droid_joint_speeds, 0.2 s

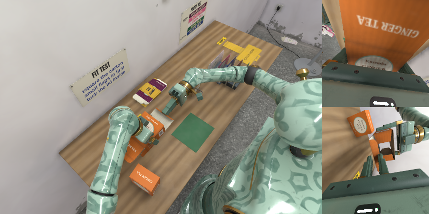R joints 60 41 -60 104 -73 52 -161, 469 -14 182, 0 96 -26, 2 26 96, 16. L joints 84 39 -67 106 127 -108 9, 470 113 178, -2 -34 -94, 100 -1 -1, 103. Torso joints 317. Base. Camera 218 313 847, 36 -42 -83, -77 -64 0

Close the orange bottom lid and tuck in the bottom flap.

[0.65, -0.07, -0.33, 0.13, -0.50, 0.08, 0.87, 0.86, 0.00, 0.00, 0.00, 0.00, 0.00, 0.00, 0.00, 0.10, 0.000, 0.000, 0.000, 0.00]
